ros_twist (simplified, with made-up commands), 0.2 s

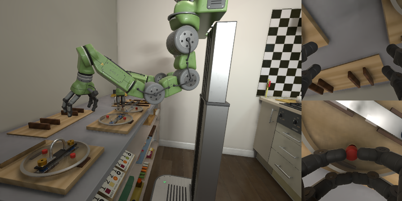R 520 -117 48, 0 0 -100, -50 87 0, 11, tips 18 -13 130, 18 14 130, -18 6 130, -18 -6 129. L 518 337 151, 32 -13 -94, 39 92 0, 96, tips 18 56 146, 18 -56 146, -18 -55 147, -18 56 147. Base. Camera 71 898 344, 20 -96 -22, -98 -21 3

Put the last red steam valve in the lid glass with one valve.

right_twist: {linear: {x: 0.000, y: 0.003, z: -0.023}, angular: {x: 0.00, y: 0.00, z: 0.00}}
right_gripper: {position: 0.000}
right_thumb: {thumb_x: 0.000, thumb_y: 0.000, thumb_z: 0.000}
right_index: {index_x: 0.000, index_y: 0.000, index_z: 0.000}
right_middle: {middle_x: 0.000, middle_y: 0.000, middle_z: 0.000}
right_ring: {ring_x: 0.000, ring_y: 0.000, ring_z: 0.000}
left_twist: {linear: {x: 0.000, y: 0.000, z: 0.000}, angular: {x: 0.00, y: 0.00, z: 0.00}}
left_gripper: {position: 0.096}
left_thumb: {thumb_x: 0.000, thumb_y: 0.000, thumb_z: 0.000}
left_index: {index_x: 0.000, index_y: 0.000, index_z: 0.000}
left_middle: {middle_x: 0.000, middle_y: 0.000, middle_z: 0.000}
left_ring: {ring_x: 0.000, ring_y: 0.000, ring_z: 0.000}
cmd_vel: {linear: {x: 0.000, y: 0.000}, angular: {z: 0.00}}
